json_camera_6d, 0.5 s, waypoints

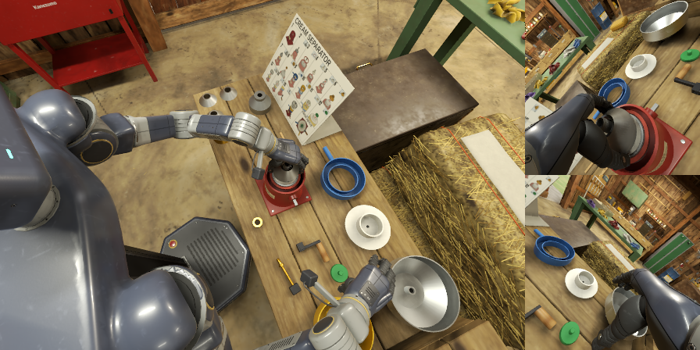R 244 250 596, 21 24 95, 77 -64 -1, 96, tips 15 -12 123, 21 106 124, 4 106 125, -13 107 122, -28 104 102. L 75 -18 756, 2 40 92, -100 5 0, 77, tips 15 0 124, 24 -92 126, 6 -92 125, -10 -43 57, -22 -41 52. Base. Camera 864, -1 -40 -92
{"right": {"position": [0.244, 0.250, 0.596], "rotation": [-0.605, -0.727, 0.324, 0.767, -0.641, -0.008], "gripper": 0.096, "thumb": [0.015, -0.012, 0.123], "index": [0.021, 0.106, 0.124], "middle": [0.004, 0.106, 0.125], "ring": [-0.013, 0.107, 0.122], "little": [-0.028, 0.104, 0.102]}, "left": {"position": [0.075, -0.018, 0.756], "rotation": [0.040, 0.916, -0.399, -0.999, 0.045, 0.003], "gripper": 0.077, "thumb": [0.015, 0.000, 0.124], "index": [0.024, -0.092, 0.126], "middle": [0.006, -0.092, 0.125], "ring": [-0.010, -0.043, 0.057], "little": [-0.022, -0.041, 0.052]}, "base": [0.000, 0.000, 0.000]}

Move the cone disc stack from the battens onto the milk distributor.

{"right": {"position": [0.244, 0.250, 0.596], "rotation": [-0.605, -0.727, 0.325, 0.767, -0.642, -0.008], "gripper": 0.096, "thumb": [0.015, -0.012, 0.123], "index": [0.021, 0.106, 0.124], "middle": [0.004, 0.106, 0.125], "ring": [-0.013, 0.107, 0.122], "little": [-0.028, 0.104, 0.102]}, "left": {"position": [0.075, -0.009, 0.775], "rotation": [0.040, 0.916, -0.399, -0.999, 0.046, 0.004], "gripper": 0.063, "thumb": [0.015, -0.007, 0.125], "index": [0.023, -0.088, 0.126], "middle": [0.006, -0.089, 0.126], "ring": [-0.010, -0.043, 0.057], "little": [-0.021, -0.041, 0.052]}, "base": [0.000, 0.000, 0.000]}
